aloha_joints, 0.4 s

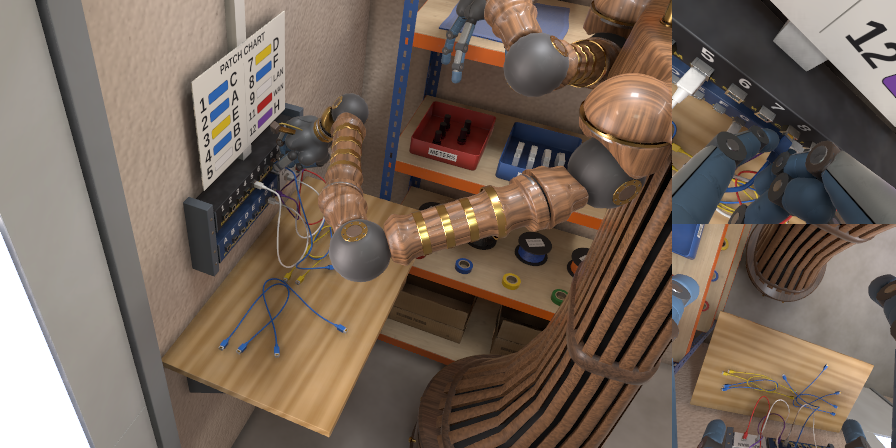R joints -72 104 57 136 -132 -113 -138, 354 -165 593, -19 15 -97, 43 90 5, 195, tips 0 -110 179, 109 0 179, 0 109 179, -109 0 179. L joints 37 74 -91 112 -143 77 68, 785 48 326, 65 -13 -75, 74 -12 67, 0, tips 0 -21 148, 15 -6 182, 0 24 105, -13 -7 181. Torso joints 479. Base. Camera 266 1226 1254, 22 -72 -66, -94 -34 5
[0.648, 1.289, -1.586, 1.953, -2.497, 1.336, 1.178, 0.00, 0.000, -0.021, 0.148, 0.015, -0.006, 0.182, 0.000, 0.024, 0.105, -0.013, -0.007, 0.181, -1.264, 1.811, 1.001, 2.376, -2.302, -1.968, -2.410, 1.00, 0.000, -0.110, 0.179, 0.109, 0.000, 0.179, 0.000, 0.109, 0.179, -0.109, 0.000, 0.179, 0.479, 0.000, 0.000, 0.000]

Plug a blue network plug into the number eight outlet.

[0.652, 1.284, -1.590, 1.958, -2.509, 1.333, 1.181, 0.00, 0.000, -0.026, 0.140, -0.001, -0.001, 0.174, 0.000, 0.025, 0.111, 0.002, -0.001, 0.174, -1.264, 1.811, 1.001, 2.375, -2.301, -1.968, -2.410, 1.00, 0.000, -0.110, 0.179, 0.109, 0.000, 0.179, 0.000, 0.109, 0.179, -0.109, 0.000, 0.179, 0.479, 0.000, 0.000, 0.000]
